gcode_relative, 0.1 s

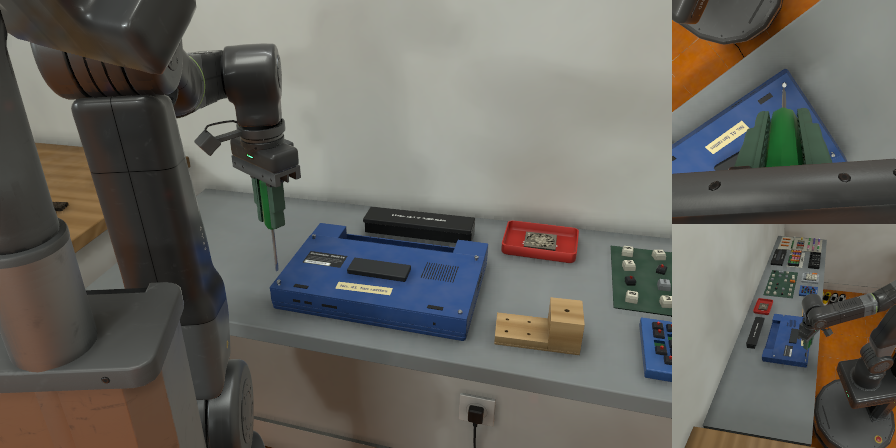R 386 -64 990, 0 0 -100, 75 66 0, 24. Base. Camera -486 -192 1438, 88 3 -47, 0 -100 -5

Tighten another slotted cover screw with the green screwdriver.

G91 G1 X0.4 Y0.5 Z-3.2 A0.0 B0.0 C0.6 S0.0
